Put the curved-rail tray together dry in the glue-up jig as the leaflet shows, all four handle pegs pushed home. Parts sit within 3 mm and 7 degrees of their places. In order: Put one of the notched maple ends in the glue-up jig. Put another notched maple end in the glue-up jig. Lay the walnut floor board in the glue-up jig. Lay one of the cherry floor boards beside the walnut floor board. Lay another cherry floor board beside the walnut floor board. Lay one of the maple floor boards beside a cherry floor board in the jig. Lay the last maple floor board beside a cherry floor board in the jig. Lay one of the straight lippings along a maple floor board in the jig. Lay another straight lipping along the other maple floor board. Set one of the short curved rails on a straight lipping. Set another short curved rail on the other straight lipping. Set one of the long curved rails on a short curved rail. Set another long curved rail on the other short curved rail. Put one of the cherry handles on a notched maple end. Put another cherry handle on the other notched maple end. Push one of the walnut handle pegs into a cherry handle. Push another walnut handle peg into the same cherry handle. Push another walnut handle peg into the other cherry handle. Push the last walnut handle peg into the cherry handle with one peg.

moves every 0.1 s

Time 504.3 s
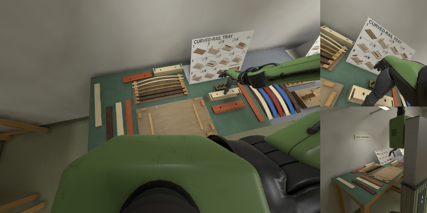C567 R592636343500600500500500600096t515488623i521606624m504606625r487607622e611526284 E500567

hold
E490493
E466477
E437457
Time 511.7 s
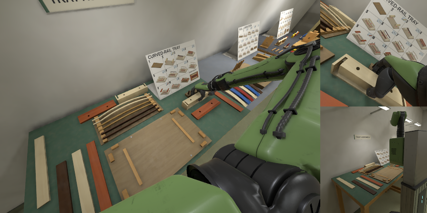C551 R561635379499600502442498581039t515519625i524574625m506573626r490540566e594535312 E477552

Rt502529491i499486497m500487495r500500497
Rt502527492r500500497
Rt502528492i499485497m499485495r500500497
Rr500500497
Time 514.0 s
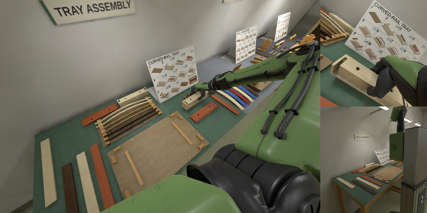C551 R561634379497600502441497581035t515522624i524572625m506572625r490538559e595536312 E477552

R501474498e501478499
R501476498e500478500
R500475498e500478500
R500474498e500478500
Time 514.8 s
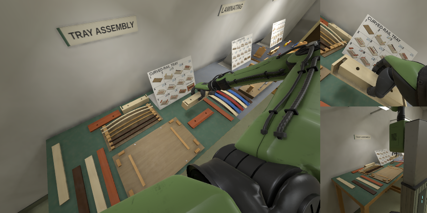C551 R561635379498600502442498581035t515522624i524572625m506572625r490538559e595536312 E477552

hold
hold
hold
hold
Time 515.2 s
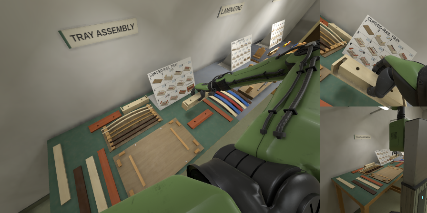C551 R561636378499600501442498581035t515522624i524572625m506572625r490538559e594535312 E477552

hold
R493505489500497500500
R487512477500494500500
R484517467500492500500
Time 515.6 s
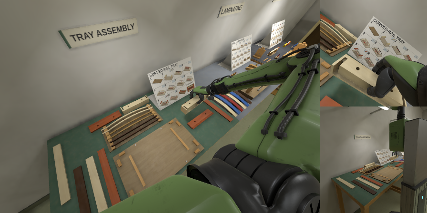C551 R558639372499600501437498578035t515522624i524572625m506572625r490538559e596537311 E477552

R481518461500490500500
R479518458500489500500
R479516458500489500500
R479514458500489500500
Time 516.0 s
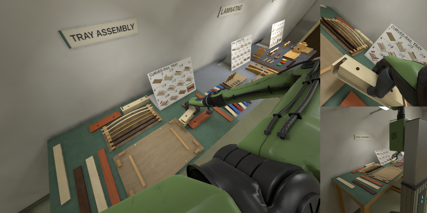C551 R549647354499600502426498567035t515522624i524572625m506572625r490538559e601542306 E477552

R478511457500489500500
R478509456499489500500
R479506458499490501500
R484503468500492501500
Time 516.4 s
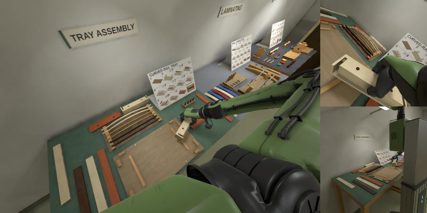C551 R541651338498600501417498556035t515522624i524572625m506572625r490538559e604547303 E477552

R490501480500495500500
R495500491500497500500
hold
R499499500
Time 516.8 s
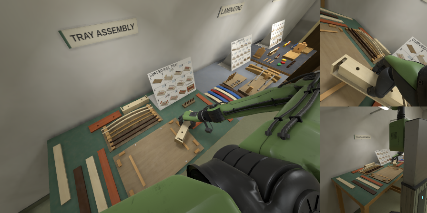C551 R539651332498600501414498551035t515522624i524572625m506572625r490538559e605549302 E477552

hold
hold
B498500504
B496500512
B493500522
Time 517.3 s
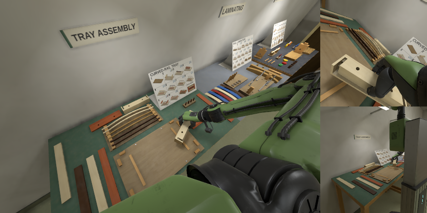C551 R539651332498600501414498551035t515522624i524572625m506572625r490538559e605549302 E477552

B490500531
B486500540
B484499547
R499498499 B482499554
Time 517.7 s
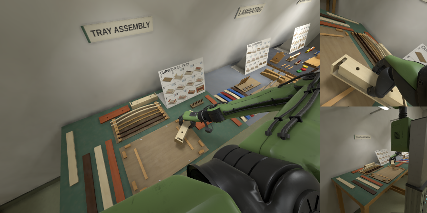C551 R539651332498600501414498551035t515522624i524572625m506572625r490538559e604549303 E477552

B479499560
B477499566
B476498572
B474498576
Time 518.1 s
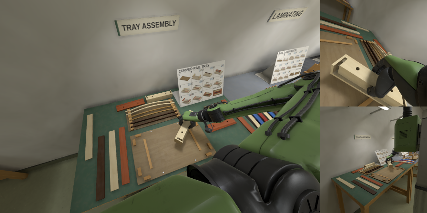C551 R539651332498600501414498551035t515522624i524572625m506572625r490538559e605548302 E477552

B473498578
R499499500 B472498580
B472498582
B472498583
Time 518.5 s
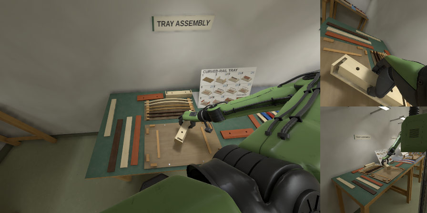C551 R539651332498600501414498551035t515522624i524572625m506572625r490538559e605548302 E477552

B472498582
B472498580
B473498577
B474498574
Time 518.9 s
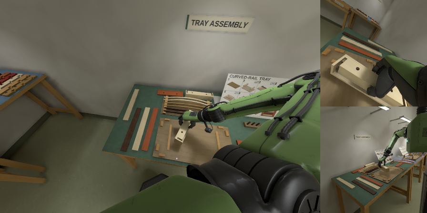C551 R539651332498600501414498551035t515522624i524572625m506572625r490538559e605548302 E477552

B476498570
B478498564
B480498557
B482499550
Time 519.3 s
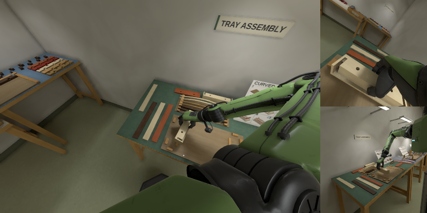C551 R539651332498600501414498551035t515522624i524572625m506572625r490538559e605548302 E477552

R500500500 B485499543
B488499536
B491499528
B494499519
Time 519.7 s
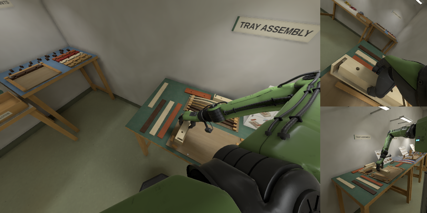C551 R539651333498600501414498551035t515522624i524572625m506572625r490538559e605548302 E477552

B496499511
R500500500
hold
hold
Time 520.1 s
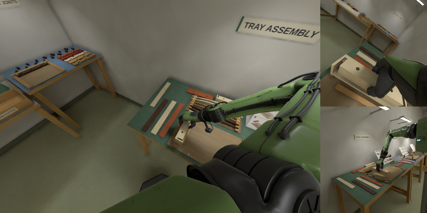C551 R539651333498600501414498552035t515522624i524572625m506572625r490538559e605549302 E477552

hold
R498497502499500500500 B500500500
R497494504499499500500
R497494505499499500500
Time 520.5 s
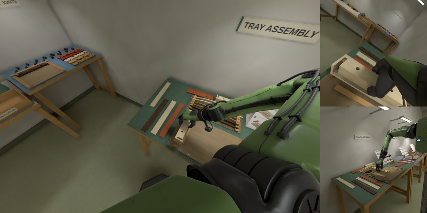C551 R538651333498600500414498551035t515522624i524572625m506572625r490538559e604547303 E477552

R497496504499499500500
R498498502
hold
hold
hold
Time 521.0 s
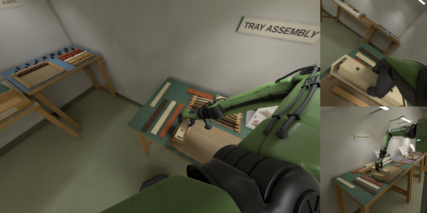C551 R538650334498600499414498550035t515522624i524572625m506572625r490538559e603546305 E477552

R499504500e500506500
R499512500e500514500
R499520500e500520499
R499522500e500522500
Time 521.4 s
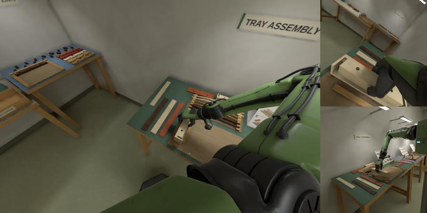C551 R538650334498600499414498550035t515522624i524572625m506572625r490538559e603547305 E477551

R499519500e499520501
R499510500e500512500
Re500504500
hold
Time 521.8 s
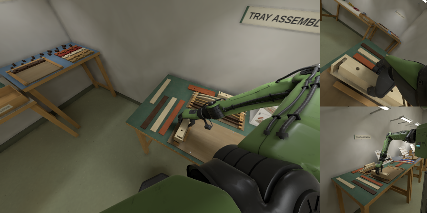C551 R538650334498600499414498550035t515522624i524572625m506572625r490538559e603546305 E477552

hold
hold
hold
R499502500e500503500
R499507500e500508500
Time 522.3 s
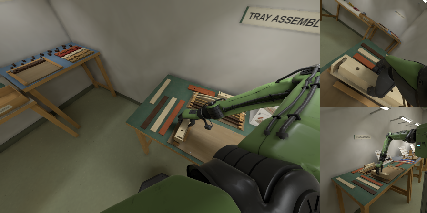C551 R538650334498600499414498550035t515522624i524572625m506572625r490538559e603546305 E477551

R499512500e500513500
R499512500e500513501
R499507500e500508500
hold
